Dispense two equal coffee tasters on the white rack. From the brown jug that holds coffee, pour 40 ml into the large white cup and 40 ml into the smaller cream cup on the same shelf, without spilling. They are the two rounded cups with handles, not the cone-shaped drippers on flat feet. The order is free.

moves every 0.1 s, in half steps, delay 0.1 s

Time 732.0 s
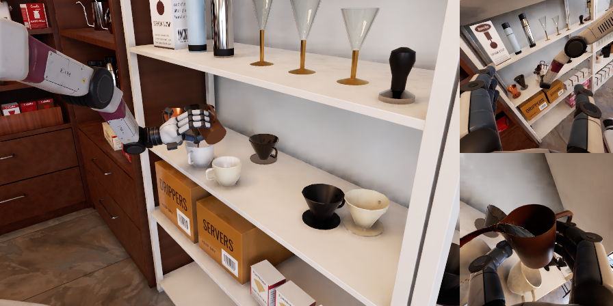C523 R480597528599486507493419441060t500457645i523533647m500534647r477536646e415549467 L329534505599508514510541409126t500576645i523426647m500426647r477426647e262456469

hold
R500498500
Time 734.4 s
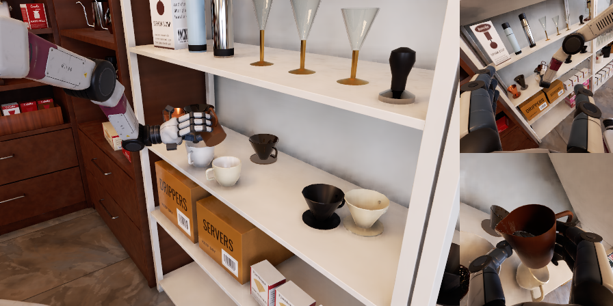C523 R480599527600494506500427432060t500457645i523533647m500534647r477536646e417545468 L329534505599508514510541409126t500576645i523426647m500426647r477426647e262456469

R504500498504500503500
hold
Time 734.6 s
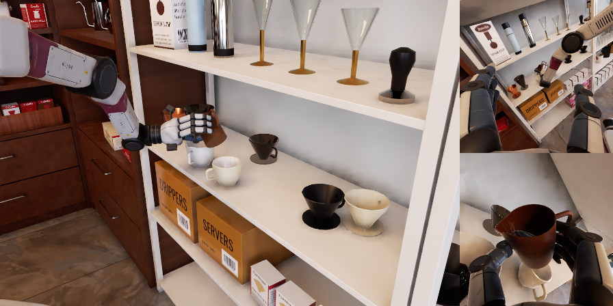C523 R481599526600496506502429430060t500457645i523533647m500534647r477536646e418543469 L329534505599508514510541409126t500576645i523426647m500426647r477426647e262456469

hold
hold
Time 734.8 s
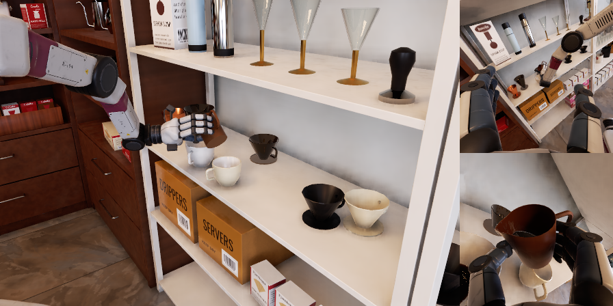C523 R481599526600497506502429429060t500457645i523533647m500534647r477536646e418543469 L329534505599508514510541409126t500576645i523426647m500426647r477426647e262456469

hold
hold
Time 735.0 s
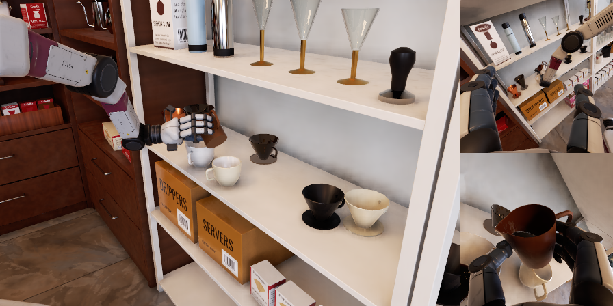C523 R481599526600497506502429429060t500457645i523533647m500534647r477536646e418543469 L329534505599508514510541409126t500576645i523426647m500426647r477426647e262456469

hold
hold
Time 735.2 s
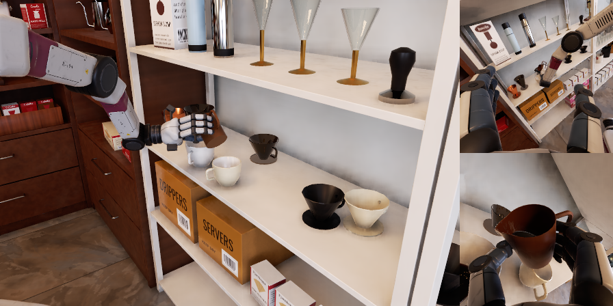C523 R481599526600497506502429429060t500457645i523533647m500534647r477536646e418543469 L329534505599508514510541409126t500576645i523426647m500426647r477426647e262456469

hold
hold
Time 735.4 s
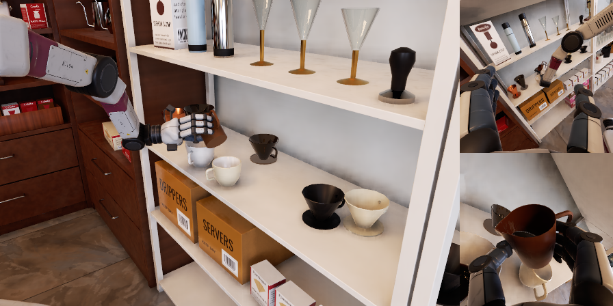C523 R481599526600497506502429429060t500457645i523533647m500534647r477536646e418543469 L329534505599508514510541409126t500576645i523426647m500426647r477426647e262456469

R507498489
R513498478
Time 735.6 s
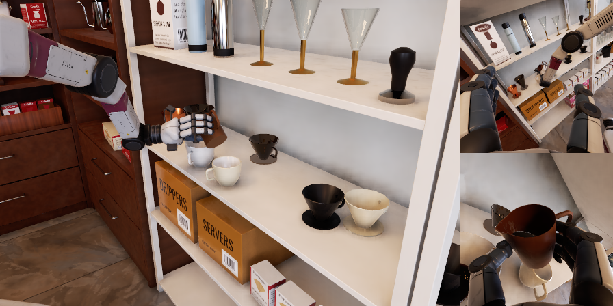C523 R481599526600497506502429429060t500457645i523533647m500534647r477536646e418542469 L329534505599508514510541409126t500576645i523426647m500426647r477426647e262456469

R520496467502500500500
R527494456
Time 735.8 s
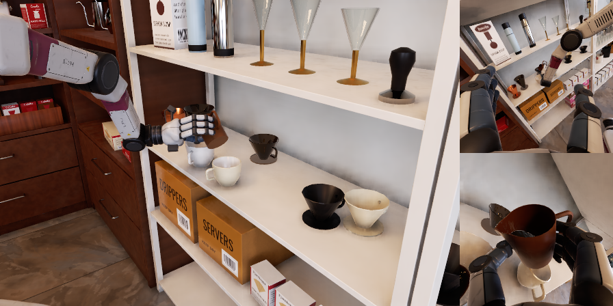C523 R482599524600497507502429429060t500457645i523533647m500534647r477536646e419540469 L329534505599508514510541409126t500576645i523426647m500426647r477426647e262456469

R533492447
R538496439e531456502
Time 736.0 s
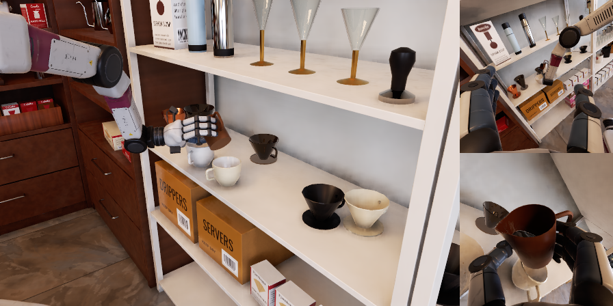C523 R486599518600497507503430429060t500457645i523533647m500534647r477536646e424534470 L329534505599508514510541409126t500576645i523426647m500426647r477426647e262456469

R544500432502502502500
R547504427
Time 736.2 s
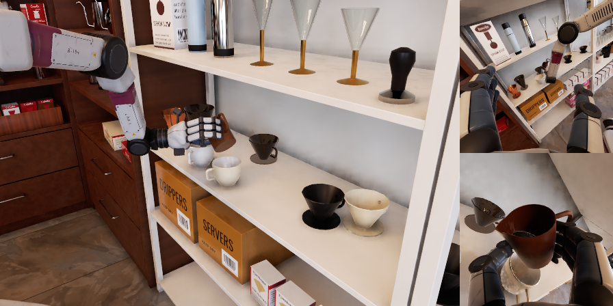C523 R489599513600497507503430429060t500457645i523533647m500534647r477536646e425531470 L329534505599508514510541409126t500576645i523426647m500426647r477426647e262456469

R544506432
R538512437
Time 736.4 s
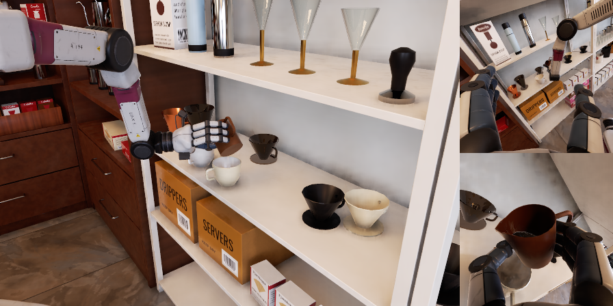C523 R495599504600497507503431428060t500457645i523533647m500534647r477536646e431527469 L329534505599508514510541409126t500576645i523426647m500426647r477426647e262456468

R531512447502500502500
R527510456
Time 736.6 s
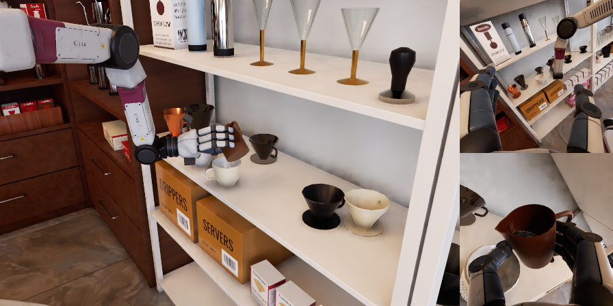C523 R498600499600497506503431428060t500457645i523533647m500534647r477536646e433527469 L329534505599508514510541409126t500576645i523426647m500426647r477426647e262456468

R520506467
R513504478500502500500
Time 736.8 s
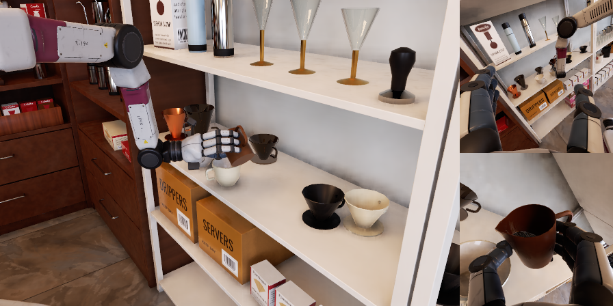C523 R501602494600498507504431427060t500457645i523533647m500534647r477536646e435527468 L329534505599508514510541409126t500576645i523426647m500426647r477426647e262456468

R507502489
hold
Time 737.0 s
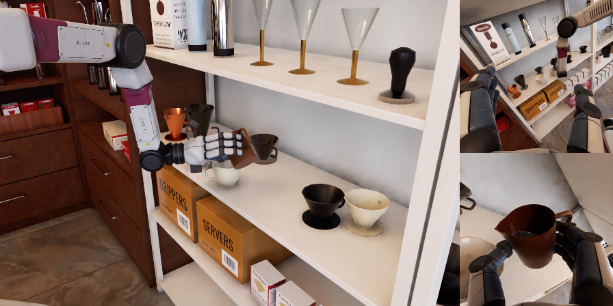C523 R503602492600498507504431427060t500457645i523533647m500534647r477536646e437527467 L329534505599508514510541409126t500576645i523426647m500426647r477426647e262456468

R500498500
hold
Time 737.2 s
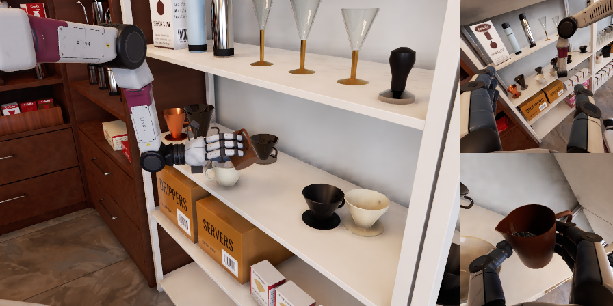C523 R503602491600498506503431427060t500457645i523533647m500534647r477536646e437527467 L329534505599508514510541409126t500576645i523426647m500426647r477426647e262456468

hold
hold
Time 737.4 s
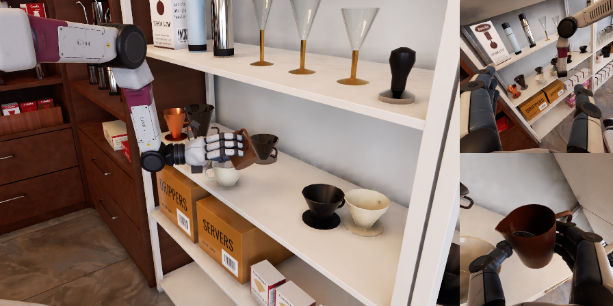C523 R503602491600498506503431427060t500457645i523533647m500534647r477536646e437527467 L329534505599508514510541409126t500576645i523426647m500426647r477426647e262456468

hold
hold
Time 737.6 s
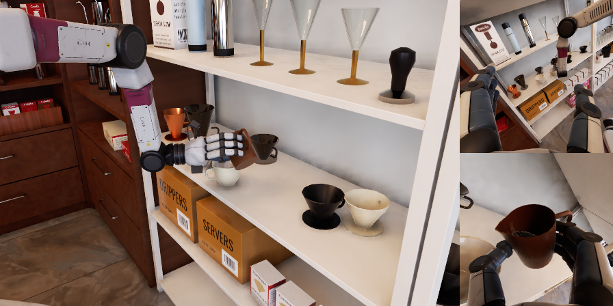C523 R503602491600498506503431427060t500457645i523533647m500534647r477536646e437527467 L329534505599508514510541409126t500576645i523426647m500426647r477426647e262456468

hold
hold
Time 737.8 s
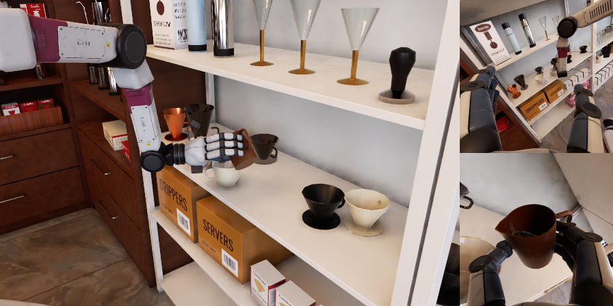C523 R503602491600498506503431427060t500457645i523533647m500534647r477536646e437527467 L329534505599508514510541409126t500576645i523426647m500426647r477426647e262456468

hold
R500498500496496501500
